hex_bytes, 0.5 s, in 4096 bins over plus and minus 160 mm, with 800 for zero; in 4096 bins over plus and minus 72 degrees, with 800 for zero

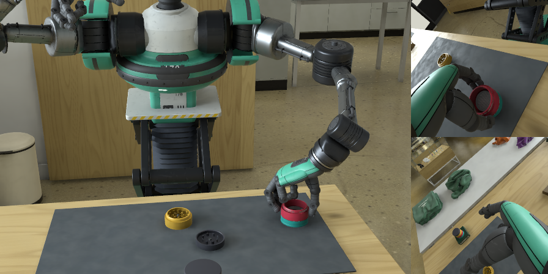R -216 135 1021, 69 52 -49, -67 23 -70, 96, tips 15 -12 123, 24 105 124, 6 106 125, -10 40 66, -22 39 60. L 187 559 997, 1 100 1, 92 -1 -40, 59, tips 16 -7 124, 24 -81 125, 6 -81 125, -10 -42 56, -22 -42 51. Camera 590, 0 36 93, 100 1 0

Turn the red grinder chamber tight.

8017FF8028008008000008008008008008008008008008008008008008008008008027F38047F780A1D72877F385B7FE80077580080077580D80280E84D7FC81084E
